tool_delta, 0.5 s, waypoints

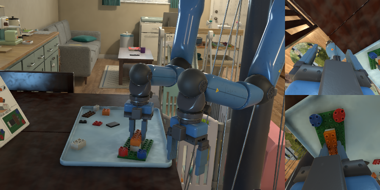R 4 497 1128, 0 100 0, -98 0 20, 30. L 135 446 849, 0 100 0, -64 0 77, 94. Base. Camera 547, 1 29 96, 100 -4 0

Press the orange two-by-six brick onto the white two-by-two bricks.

R500500517500500500490 L501500501500500500500 B500500500
